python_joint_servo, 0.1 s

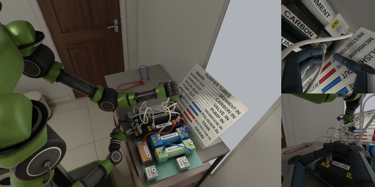R joints -27 -23 103 114 -44 -35, 440 39 965, 87 44 24, 44 -90 5, 0, tips 0 -7 125, 12 -2 125, -12 13 132. L joints -24 43 66 -38 -80 -126, 734 22 983, 12 5 -99, 83 54 13, 23, tips 0 20 129, 12 -20 131, -12 -19 131. Torso joints 628. Base. Camera 250 -514 1757, 30 65 -70, 91 -41 1
right.servo_j([-0.469, -0.400, 1.802, 1.985, -0.774, -0.619])
right.gripper.move(0.000)
right.move_thumb(0.000, -0.007, 0.125)
right.move_index(0.012, -0.002, 0.125)
right.move_middle(-0.012, 0.013, 0.132)
left.servo_j([-0.413, 0.748, 1.155, -0.664, -1.398, -2.201])
left.gripper.move(0.023)
left.move_thumb(0.000, 0.020, 0.129)
left.move_index(0.012, -0.020, 0.131)
left.move_middle(-0.012, -0.019, 0.131)
torso.move(0.628)
base.move(0.000, 0.000, 0.000)

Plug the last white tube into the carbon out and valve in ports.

right.servo_j([-0.469, -0.400, 1.800, 1.986, -0.775, -0.620])
right.move_thumb(0.000, 0.012, 0.110)
right.move_index(0.012, -0.009, 0.119)
right.move_middle(-0.012, -0.010, 0.117)
left.servo_j([-0.412, 0.740, 1.174, -0.664, -1.407, -2.209])
left.gripper.move(0.022)
left.move_thumb(0.000, 0.020, 0.130)
left.move_middle(-0.012, -0.019, 0.130)
